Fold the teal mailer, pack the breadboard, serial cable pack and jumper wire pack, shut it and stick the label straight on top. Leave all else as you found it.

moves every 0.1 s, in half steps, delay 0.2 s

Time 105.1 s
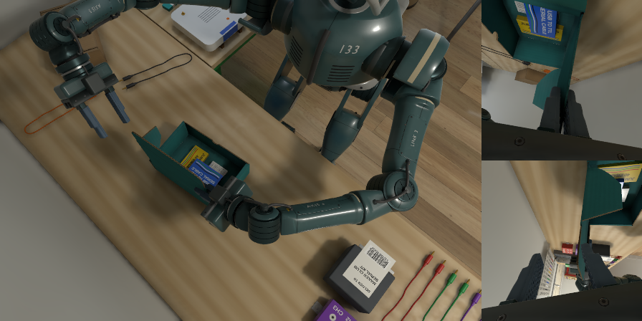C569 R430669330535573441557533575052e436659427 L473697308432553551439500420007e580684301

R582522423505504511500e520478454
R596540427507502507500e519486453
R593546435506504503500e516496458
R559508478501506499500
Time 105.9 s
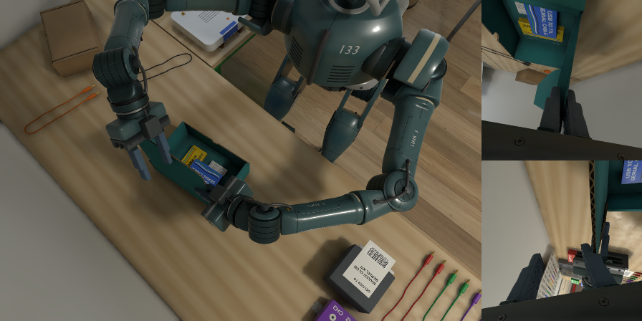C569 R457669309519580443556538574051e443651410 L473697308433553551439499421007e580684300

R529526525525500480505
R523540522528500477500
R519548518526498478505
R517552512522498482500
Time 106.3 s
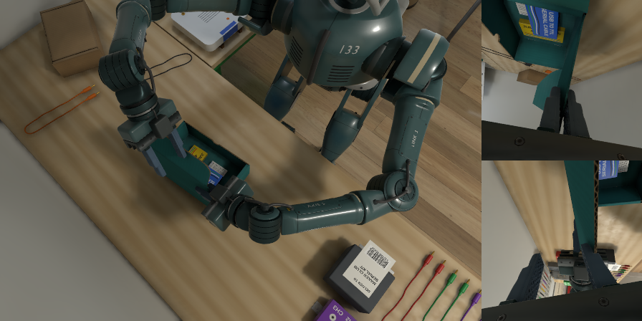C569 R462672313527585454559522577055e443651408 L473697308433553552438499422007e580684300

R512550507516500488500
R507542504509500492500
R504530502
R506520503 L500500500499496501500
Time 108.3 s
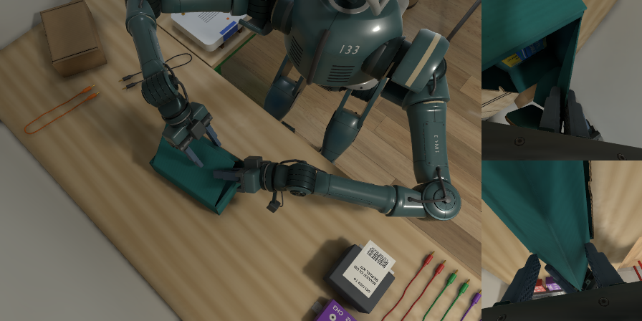C569 R478703332538586467560504580060e436663421 L482704319409537520458427445007e605690297

R504528510470500523500 L509522519474502522500
R504524507474500522500 L508522514478502520500
R503520506478502518500 L505520511481502518500
R501514504483500511500 L503516509487502512500
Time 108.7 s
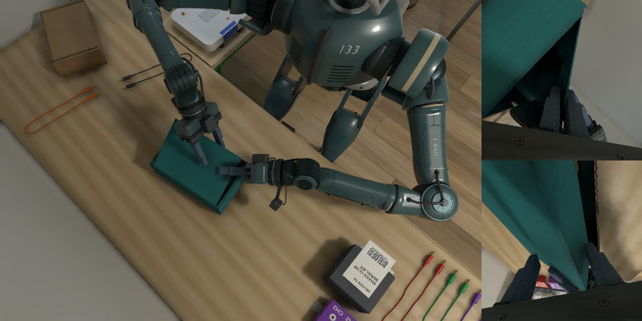C569 R479710334525583450558529576060e434665430 L484709322404525513472411463007e610701300

R500508503490500507500 L500510506493502507500
L498506504
R497500497496500501500
hold
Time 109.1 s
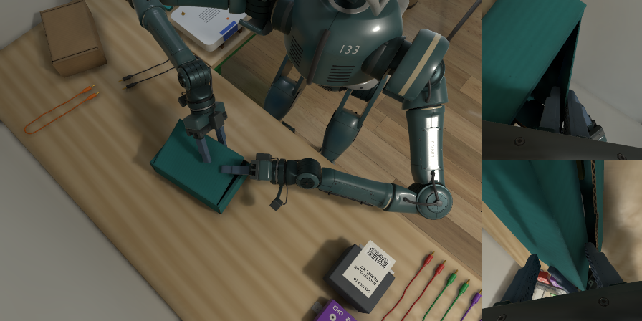C569 R481713336517578440554543572060e434667434 L485712324402518511480405474007e612709303

hold
R500500500500502500506
R504502504
R511504512501500499500
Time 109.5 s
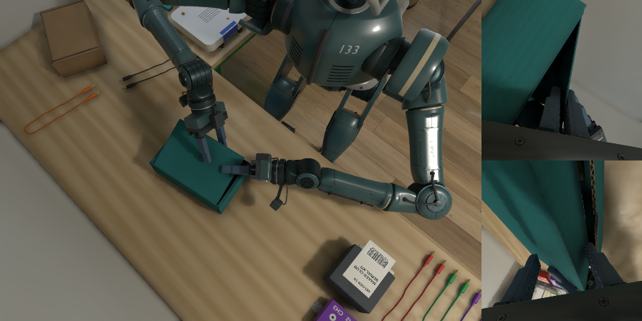C569 R481713336518578440554543572060e434668434 L485712324402518511480405475007e612709303

R516506518503500497500 L499502501501500501510
R515506516 L501502499501500501509
R511504512 L506500497
R507506507 L514498495
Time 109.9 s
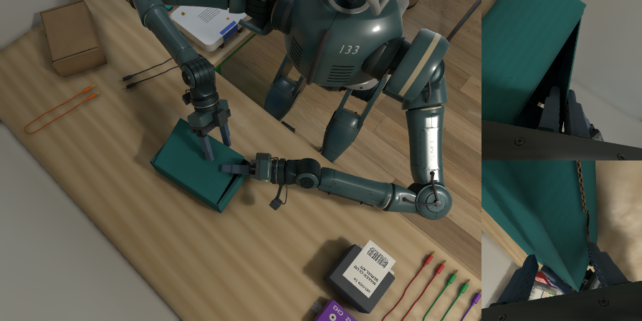C569 R484714339518579441555542572067e434668435 L485712324402517512480405475016e612709303

L524496494
L536494494
L546490493500500500504
L555484492
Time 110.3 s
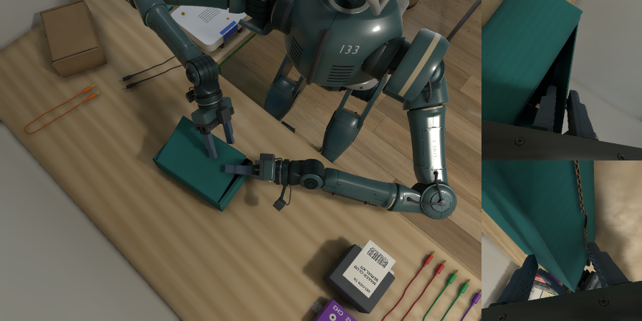C569 R485714340518578440555542572067e434668435 L489712324402517512480405474016e618708303

L558480489501498499520
R500510503 L553472478500492492500e555456500
R500518503 L545464466499484484500e544450497
R501526504 L533462450499476479500e523454495
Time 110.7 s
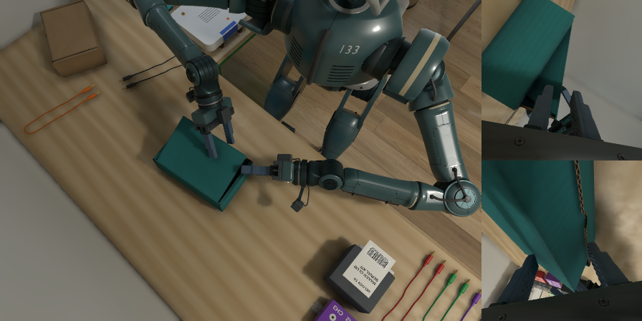C569 R485714340518578440555542572067e434668435 L500709322402518511480406474029e627703303

R501532504 L526466440499468473500e506458492
R500536503 L542474439498468472500
R500536503 L566484441498470474500
R499528501 L584492446498474477500
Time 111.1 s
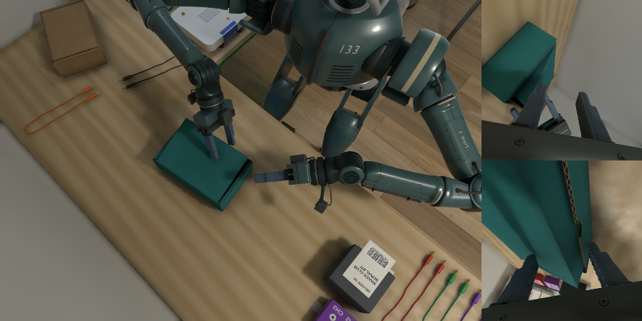C569 R486719341518578441555542572066e433670435 L509700310407535491469410469040e635690302

R499516501 L592496449499476479500
R499498501 L596496451499476479500
R499484501e503484497 L599496451499476479500
R493464501503500497500 L599496451499476479500
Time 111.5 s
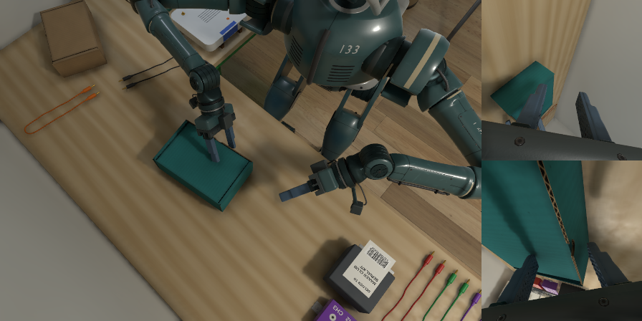C569 R486724341518578440555542572067e433672435 L526698300416548475462415464040e645684307

R484450504503500497460 L601494452499476479500
R460454507503500494460 L601494455498476480500
R435464512503498492460 L603496458498476480500
R416472516505498490460 L603498464499476479500
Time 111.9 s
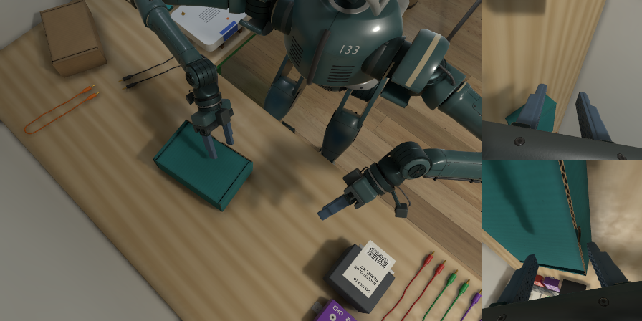C569 R484717341519579442556540573065e434669437 L548697290431560461456421456040e659678317

R409476517506498489460 L603502467499478482500
R408478515507498488462 L596516465499484487500
R407476518507498488500 L585530465500492492500
R407478518506498489500 L562532470e524494546
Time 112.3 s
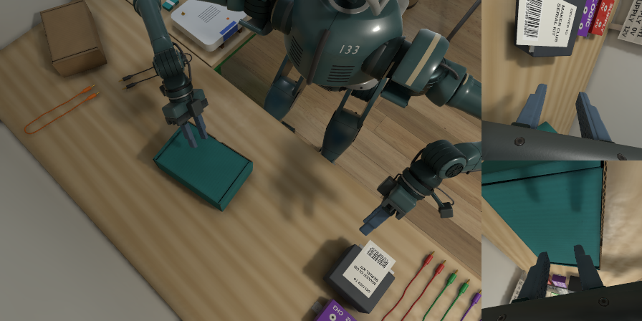C569 R467710345526580445558533575029e434670447 L571697282448569449453427449040e670674329

R412480517506498489500 L540524479499498499500
R432484512505498490500 L520514489
R454488507503498494500
R476494503e500492497
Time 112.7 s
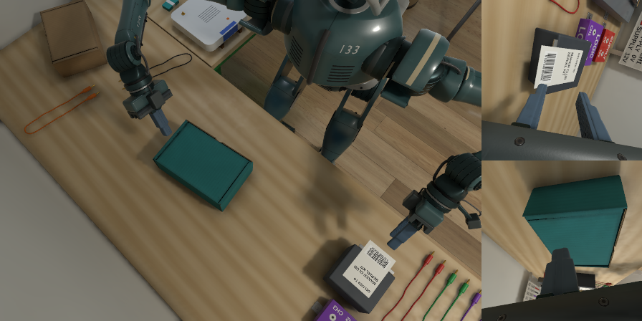C569 R445705349535579450559523577000e434671450 L586703275453571447453429448040e677672341

hold
hold
hold
L499516496
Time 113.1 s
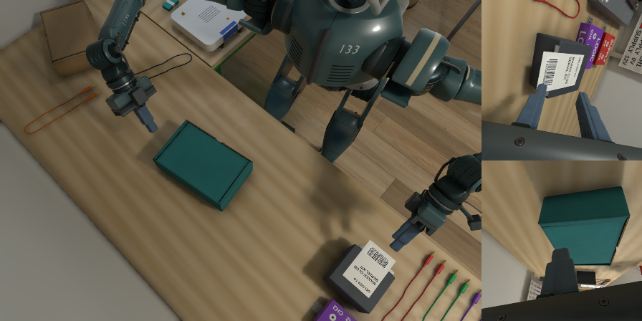C569 R440704349537579451559521578000e434670449 L586703275453571447453429448040e677672341

L497534491500502500500
L495550489
L492556486
L489548485
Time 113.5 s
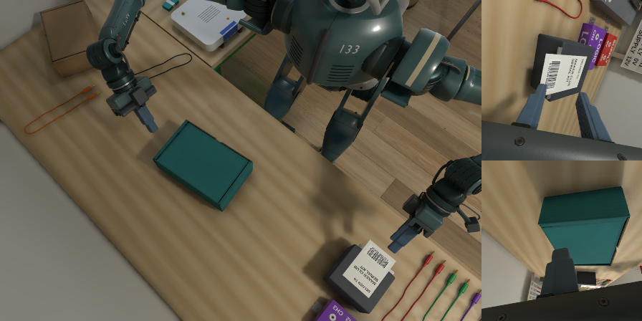C569 R440704349536579451559521578000e434670449 L586707274453571447452429448040e676672341

L488534484
L486522485
L488512487500500500494
L490498490
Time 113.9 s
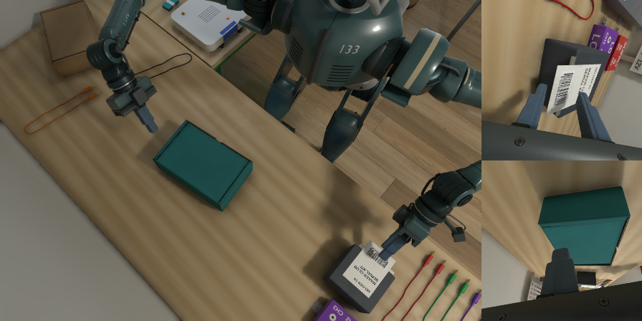C569 R440704349536579451559521578000e434670449 L583717270452571448452429448040e674673336

L495488494
L497486497
L499488499500500500466
L499492499
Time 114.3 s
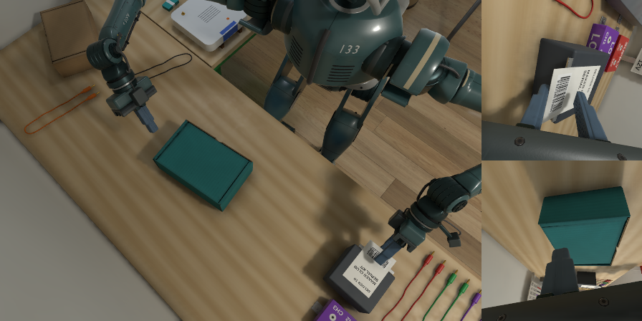C569 R440704349536579451559521578000e434670449 L582717269452571448452429448035e673674334

L497496497
L497498497
L499498499
hold
